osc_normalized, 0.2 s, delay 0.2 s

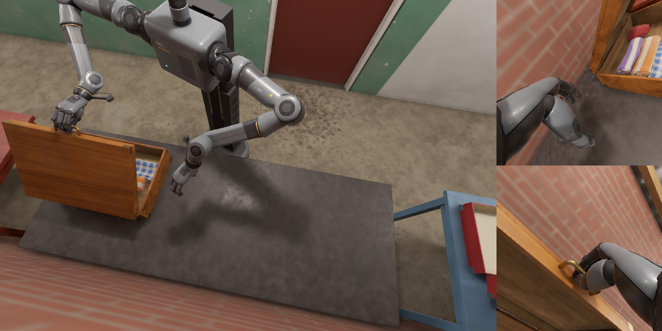R 570 -226 1180, 77 7 -64, 61 22 76, 0, tips 15 50 120, 24 55 124, 6 56 123, -14 59 120. L 481 237 1036, 4 0 -100, -97 23 -4, 78, tips 17 0 124, 28 -94 125, 6 -94 125, -17 -94 121. Base. Camera 635 623 1999, -35 -18 -92, -52 85 3

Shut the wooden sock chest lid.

[-0.077, -0.024, -0.080, 0.018, -0.027, 0.002, 1.00, 0.000, 0.000, 0.000, 0.000, 0.000, 0.000, 0.000, 0.000, 0.000, 0.000, 0.000, 0.000, 0.000, 0.000, 0.000, 0.000, 0.000, 0.000, -0.62, 0.000, 0.000, 0.000, 0.000, 0.000, 0.000, 0.000, 0.000, 0.000, 0.000, 0.000, 0.000, 0.000, 0.000, 0.000]
